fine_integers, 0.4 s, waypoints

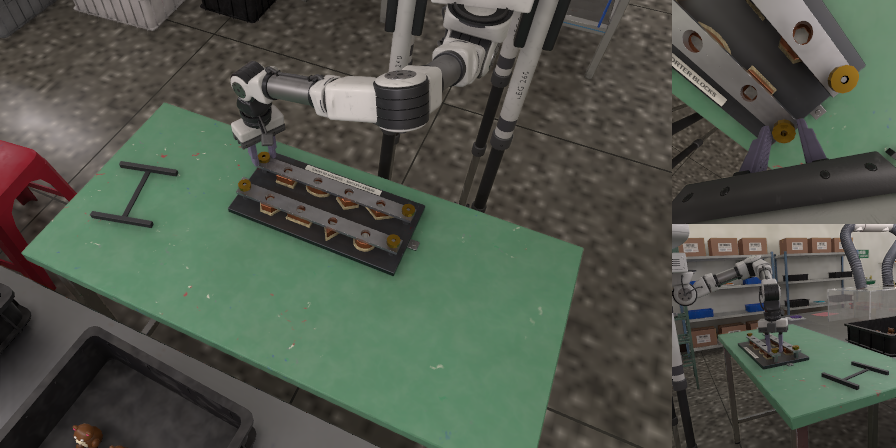R 430 -436 67, 0 1 -100, 70 -71 -1, 36. Base. Camera 1264 -103 1023, -57 -11 -81, -19 98 0
43001,-43590,6698,-28944,-11904,-146,3614,0,0,0

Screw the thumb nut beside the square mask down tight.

42975,-43587,6718,-28960,-11869,-160,14,-6,-8,0
